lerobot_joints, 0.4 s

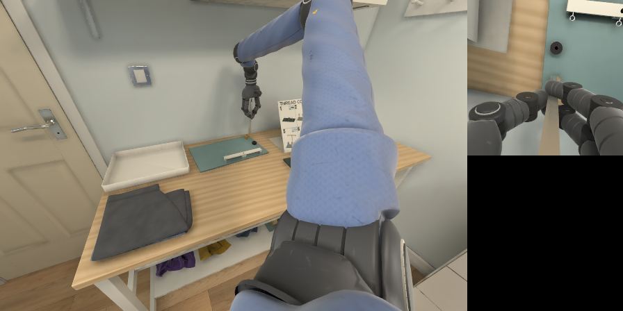R joints -28 131 -7 70 -65 42 22, 643 -927 960, -4 -9 -100, 40 91 -10, 0, tips 0 -7 176, 15 9 178, -15 6 178. Torso joints 488. Base. Head -52 33. Camera 111 -78 1324, 52 -65 -55, -78 -62 0
{"j1.pos": -27.9, "j2.pos": 131.1, "j3.pos": -7.1, "j4.pos": 69.9, "j5.pos": -65.0, "j6.pos": 41.8, "j7.pos": 22.2, "grip.pos": 0, "thumb_x.pos": 0.0, "thumb_y.pos": -6.7, "thumb_z.pos": 175.9, "index_x.pos": 15.2, "index_y.pos": 8.6, "index_z.pos": 177.5, "middle_x.pos": -15.2, "middle_y.pos": 5.6, "middle_z.pos": 178.0, "t1.pos": 488.5, "forward.pos": 0.0, "left.pos": 0.0, "turn_left.pos": 0.0, "pan.pos": -51.6, "tilt.pos": 33.2}

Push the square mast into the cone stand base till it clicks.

{"j1.pos": -13.5, "j2.pos": 128.6, "j3.pos": -13.5, "j4.pos": 81.2, "j5.pos": -67.4, "j6.pos": 36.4, "j7.pos": 10.1, "grip.pos": 0, "thumb_x.pos": 0.0, "thumb_y.pos": -0.8, "thumb_z.pos": 172.9, "index_x.pos": 15.2, "index_y.pos": 3.6, "index_z.pos": 175.4, "middle_x.pos": -15.2, "middle_y.pos": -0.4, "middle_z.pos": 175.0, "t1.pos": 488.9, "forward.pos": 0.0, "left.pos": 0.0, "turn_left.pos": 0.1, "pan.pos": -51.5, "tilt.pos": 33.2}
